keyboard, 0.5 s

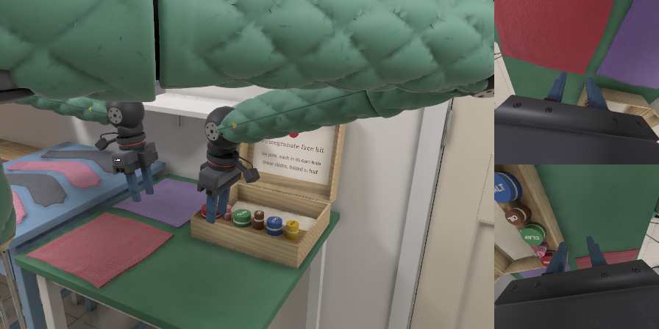R -66 449 842, -12 99 7, -47 1 -88, 38. L -258 450 945, 13 99 -6, 46 -1 89, 38. Base. Camera 1337, 0 37 93, 100 -1 0

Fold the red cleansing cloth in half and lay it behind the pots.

R> a102 f22 w2 L> a100 f22 w3
